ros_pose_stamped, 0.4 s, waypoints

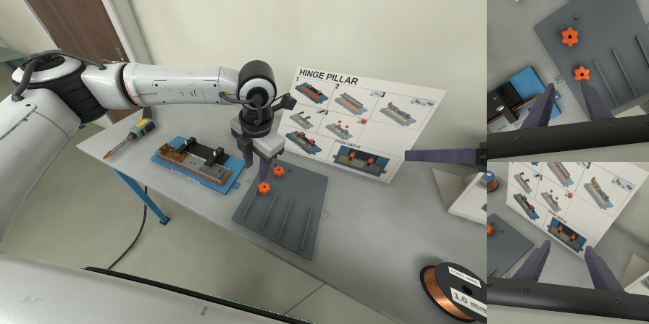R 485 -346 1064, 69 17 -71, 25 -97 1, 68. L 452 40 954, 12 -4 -99, -61 -79 -4, 50. Base. Head 12 48. Camera 147 15 1328, 66 13 -74, 20 -98 0
right_pose: {position: {x: 0.4854, y: -0.3465, z: 1.0638}, orientation: {x: -0.916, y: -0.118, z: -0.380, w: 0.045}}
right_gripper: {position: 0.0677}
left_pose: {position: {x: 0.4523, y: 0.0398, z: 0.9544}, orientation: {x: -0.944, y: 0.325, z: -0.061, w: 0.002}}
left_gripper: {position: 0.0505}
base: {forward: 0.0000, left: 0.0000, turn_left: 0.000}
head: {pan: 0.201, tilt: 0.838}

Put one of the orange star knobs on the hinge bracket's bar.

right_pose: {position: {x: 0.4855, y: -0.3461, z: 1.0641}, orientation: {x: -0.916, y: -0.118, z: -0.381, w: 0.046}}
left_pose: {position: {x: 0.4429, y: 0.0076, z: 0.9392}, orientation: {x: -0.932, y: 0.363, z: -0.003, w: -0.001}}
head: {pan: 0.199, tilt: 0.838}
